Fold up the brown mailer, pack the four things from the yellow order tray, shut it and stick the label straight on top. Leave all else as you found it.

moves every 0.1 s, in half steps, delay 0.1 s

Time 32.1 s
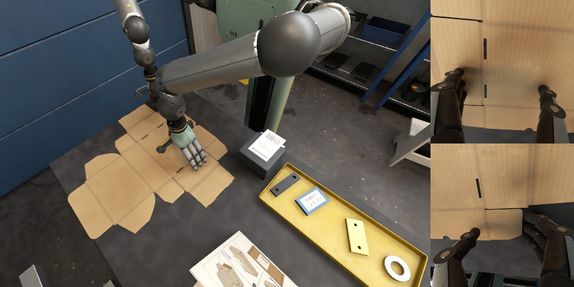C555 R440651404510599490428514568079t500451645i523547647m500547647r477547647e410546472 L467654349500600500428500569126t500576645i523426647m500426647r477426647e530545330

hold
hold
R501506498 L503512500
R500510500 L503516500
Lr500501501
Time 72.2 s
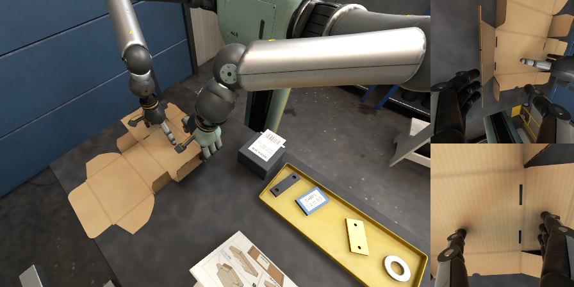C555 R439654373499600500430500571126t500424645i523574646m500574647r477574646e420549437 L480620339471592528436460566078t500549645i523452646m500453647r477452647e577542316

Ri500495503 L433478565505500504500e439486511
L437492563506500505500
L447506553m500501500
Ri500495502 L462508537
L501490498495500496500
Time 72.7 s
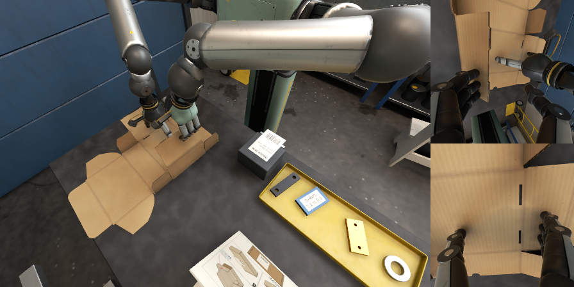C555 R439654373499600500430499571126t500424644i523574647m500574647r477574647e420549436 L465617355470590531437457564078t500549645i523452646m500453647r477452647e562540318

Rr500495502 L540466460487500490500
Rt500503502i500495501 L570454430481500483500
L579458422479500479500
Rm500496501 L552474449486500485500m500500499e515462516
L519492482m500499500
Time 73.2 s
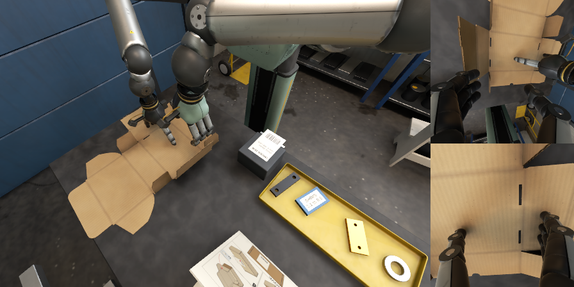C555 R439654373499600500430499571126t500424645i523574647m500574647r477574647e420549437 L478608341481596518433474569077t500549645i523452646m500454647r477453647e566531321

hold
hold
R502490511500500497500t500504501i500496501m500496501r500496501 L468514529487500488500t500502500i500499500m500498500r500498500
R499460522498500496500t500506500i500494500m500494500r500494500 L436528554475500476500t500505500i500495500m500495500r500495500
R488444539494500495500t500508499i500493499m500493499r500493499 L425540569475502476500t500509500i500492500m500492500r500491500
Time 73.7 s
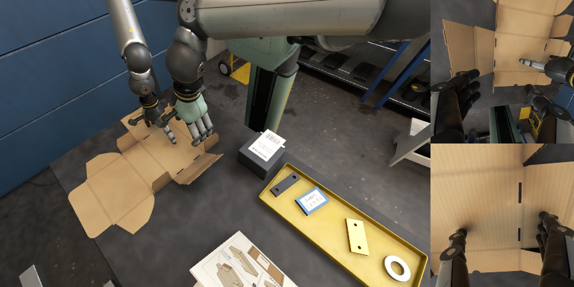C555 R439652374500600500430500571126t500427646i523570647m500571647r477570648e420548438 L475611343488599512431483571080t500550645i523452646m500452647r477452647e561528324

R484446558490500493500t500509499i500492499m500492499r500492499 L436546567482500484500t500511500i500489500m500489500r500490500
R488452566492500491500t500509499i500491499m500491499r500491499 L451560558490500490500t500513500i500489500m500489500r500489500
R491464568492500491500t500508500i500490500m500490500r500490500 L461570548495500496500t500512500i500489500m500489500r500489500
R500480566493500492500t500507500i500490500m500489500r500490500 L469578537t500510500i500489500m500489500r500489500
R512492564496502495500t500507499i500494500m500494500r500490500 L478586529t500512499m500491500r500492500
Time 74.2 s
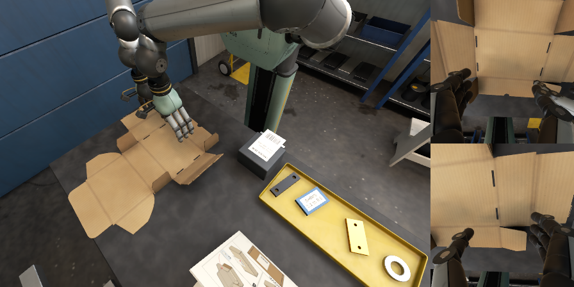C555 R435640390507599491430511571099t500439645i523556646m500556646r477556647e413543461 L459627359500600500430500572112t500565645i523436647m500436647r477436647e530530338

R521510559498500496500t500507499i500495500m500494500r500495500e491508551 L488590516t500508500i500493500m500492500r500492500
R528528549500500497500t500507499i500495500m500495500r500496500 L497588508t500506500i500495500
R530546530t500501500r500497500 L500576503
R525556517t500514501i500489500m500490500r500489500 L503562500
R515538506t500500501i500499500m500499500r500499500 L503542500
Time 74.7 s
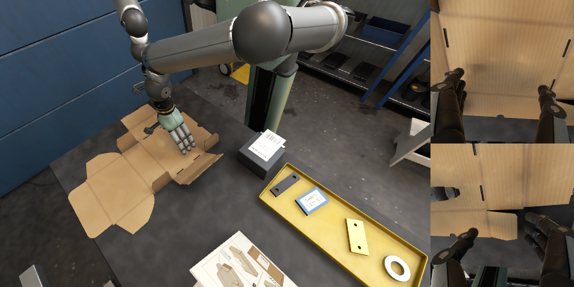C555 R441647403510599490431514571083t500447645i523548646m500548646r477548647e409547474 L456650362500600500430500572126t500576645i523426646m500426647r477426647e520544338

Rt500502500i500501500 L504526501
Rt500499499 L504520501
L504522501m500501500r500501500e492510504
L504522501
Lt500499500
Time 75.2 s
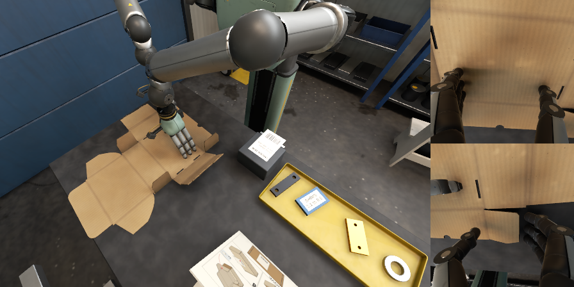C555 R442650403510599490431514571078t500451645i523547646m500547646r477547647e409549473 L456654362499600500430500572126t500576645i523425646m500424646r477424646e519548338

Li500502501m500503501r500503501
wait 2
Lt500498501i500503501m500504501r500504502
R502498497
hold
Lm500504502r500505502
